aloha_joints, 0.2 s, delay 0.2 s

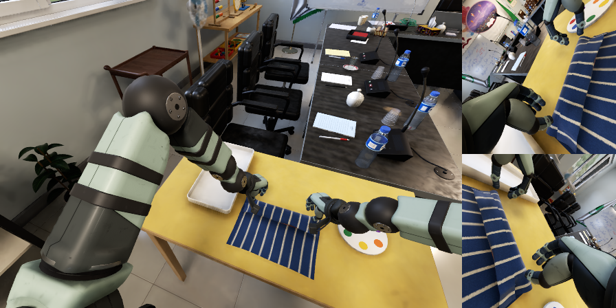R joints 112 26 40 107 20 22 -45, 532 -94 62, 5 2 -100, 89 45 5, 20, tips 12 23 104, 18 56 105, 3 56 105, -11 56 102. L joints 123 5 16 108 0 20 -28, 529 89 62, 4 -1 -100, -89 45 -5, 21, tips 13 -23 104, 18 -56 105, 4 -56 105, -11 -56 102. Torso joints 708. Base. Camera 131 30 663, 65 26 -71, 37 -93 0
[2.148, 0.093, 0.283, 1.884, -0.005, 0.351, -0.480, 0.26, 0.013, -0.023, 0.104, 0.018, -0.056, 0.105, 0.004, -0.056, 0.105, -0.011, -0.056, 0.102, 1.962, 0.451, 0.693, 1.870, 0.342, 0.376, -0.779, 0.25, 0.012, 0.023, 0.104, 0.018, 0.056, 0.105, 0.003, 0.056, 0.105, -0.011, 0.056, 0.102, 0.708, 0.000, 0.000, 0.000]

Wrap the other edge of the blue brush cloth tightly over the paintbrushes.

[2.092, 0.092, 0.240, 1.782, -0.148, 0.178, -0.710, 0.26, 0.013, -0.023, 0.104, 0.017, -0.057, 0.105, 0.003, -0.056, 0.105, -0.010, -0.056, 0.102, 1.933, 0.429, 0.654, 1.772, 0.227, 0.175, -1.014, 0.25, 0.013, 0.022, 0.104, 0.018, 0.056, 0.105, 0.003, 0.055, 0.105, -0.011, 0.056, 0.102, 0.708, 0.000, 0.000, 0.000]
